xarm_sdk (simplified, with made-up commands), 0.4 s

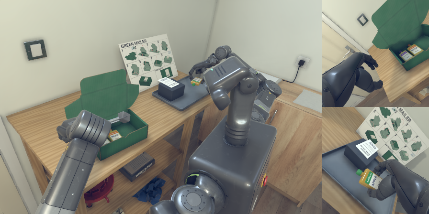R 438 -562 972, 0 0 -100, 99 12 0, 46, tips 15 15 124, 24 76 125, 6 76 125, -10 42 56, -22 41 51. L 441 241 1041, 21 -5 -98, -94 25 -21, 42, tips 15 -19 125, 23 -75 125, 6 -75 125, -10 -40 66, -22 -39 60. Base. Camera -9 509 1531, 44 -70 -56, -81 -58 9
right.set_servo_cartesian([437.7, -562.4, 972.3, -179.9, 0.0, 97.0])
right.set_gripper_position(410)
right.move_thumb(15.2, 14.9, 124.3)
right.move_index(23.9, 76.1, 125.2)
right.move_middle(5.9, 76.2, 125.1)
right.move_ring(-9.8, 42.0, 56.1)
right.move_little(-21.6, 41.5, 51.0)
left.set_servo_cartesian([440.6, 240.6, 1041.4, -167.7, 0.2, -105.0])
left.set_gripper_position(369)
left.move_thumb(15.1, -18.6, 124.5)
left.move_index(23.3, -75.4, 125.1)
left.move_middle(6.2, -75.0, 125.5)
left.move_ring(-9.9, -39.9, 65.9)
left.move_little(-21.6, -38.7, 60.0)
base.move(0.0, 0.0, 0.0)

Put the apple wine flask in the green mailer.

right.set_servo_cartesian([442.2, -495.6, 990.1, -180.2, 0.2, 106.2])
right.set_gripper_position(280)
right.move_thumb(17.1, 41.1, 119.2)
right.move_index(22.7, 61.8, 122.4)
right.move_middle(5.5, 63.1, 121.7)
right.move_ring(-9.9, 42.3, 55.8)
right.move_little(-21.0, 40.6, 51.7)
left.set_servo_cartesian([440.7, 240.7, 1041.4, -167.7, 0.1, -105.0])
left.move_thumb(15.1, -19.3, 124.6)
left.move_middle(6.1, -75.1, 125.5)
left.move_little(-21.4, -38.7, 60.0)
base.move(-0.1, 0.1, 0.0)
